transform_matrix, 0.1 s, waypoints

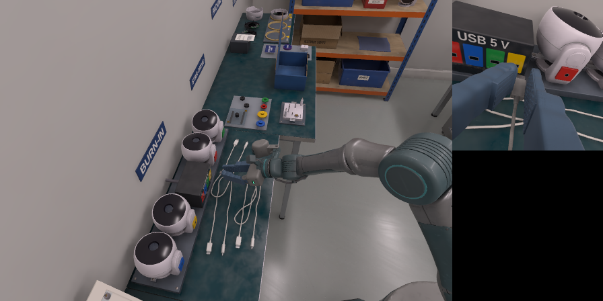R 737 -255 92, 92 8 -37, 7 -100 -2, 14. Base. Camera 463 276 866, 30 -59 -75, -92 -39 -6
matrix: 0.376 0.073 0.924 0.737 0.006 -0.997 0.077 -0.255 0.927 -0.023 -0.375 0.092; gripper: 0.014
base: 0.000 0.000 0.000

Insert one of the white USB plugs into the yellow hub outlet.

matrix: 0.343 0.110 0.933 0.744 0.029 -0.994 0.106 -0.252 0.939 -0.009 -0.344 0.082; gripper: 0.000
